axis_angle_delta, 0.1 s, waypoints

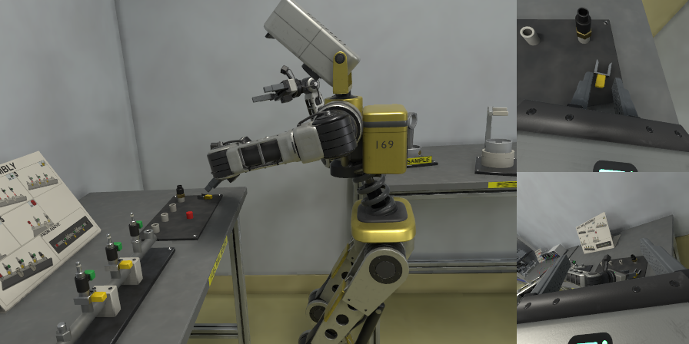R 351 -305 348, 77 63 -7, 58 -74 -34, 110. L 514 -139 48, 71 -12 -69, -17 -98 0, 32. Base. Camera -28 1153 472, 26 -93 -27, -96 -25 -7

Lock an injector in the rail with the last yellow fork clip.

right position: 0.0 0.0 0.0
left position: 0.8 -0.1 -1.7; rotation: -0.45 -0.77 -0.45 0.3
base: 0.0 0.0 0.0
